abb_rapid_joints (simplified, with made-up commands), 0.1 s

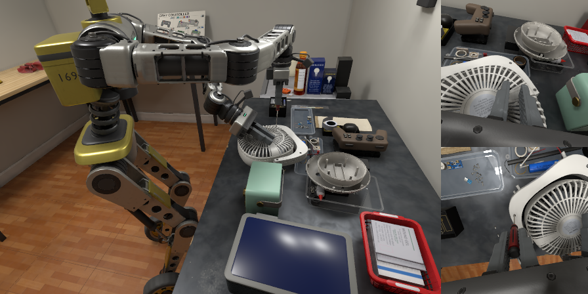R joints 83 13 -85 62 -96 91 71, 541 -64 903, -3 0 -100, -37 -93 1, 14. L joints 73 -4 -111 87 7 -55 -86, 454 -196 840, 69 -52 -51, -61 -80 -1, 16. Torso joints 391. Base. Camera 184 -796 1271, 15 81 -57, 97 -24 -8
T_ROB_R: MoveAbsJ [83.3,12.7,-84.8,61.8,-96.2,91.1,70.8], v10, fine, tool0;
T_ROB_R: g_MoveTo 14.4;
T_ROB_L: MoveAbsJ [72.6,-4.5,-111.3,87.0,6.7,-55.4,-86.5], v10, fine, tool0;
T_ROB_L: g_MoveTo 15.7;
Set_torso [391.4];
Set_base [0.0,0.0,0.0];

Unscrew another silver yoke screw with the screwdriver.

T_ROB_R: MoveAbsJ [82.1,11.9,-82.5,60.7,-98.4,92.5,100.7], v100, fine, tool0;
T_ROB_R: g_MoveTo 0.5;
T_ROB_L: MoveAbsJ [72.1,-4.5,-111.7,86.1,8.3,-54.4,-86.8], v100, fine, tool0;
Set_base [0.1,0.0,0.0];
